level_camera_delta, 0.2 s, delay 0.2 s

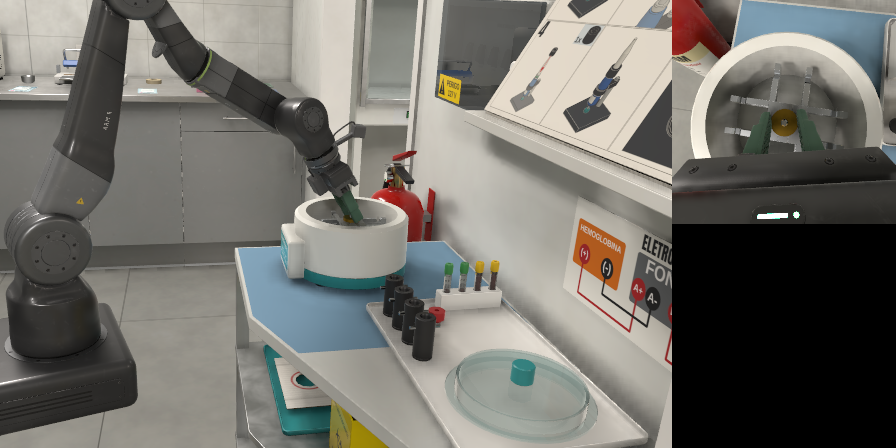R 51 409 1275, 46 86 21, 43 0 -90, 31. Base. Camera 532, 2 32 95, 100 -5 0

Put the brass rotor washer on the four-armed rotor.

R500505500500500500511
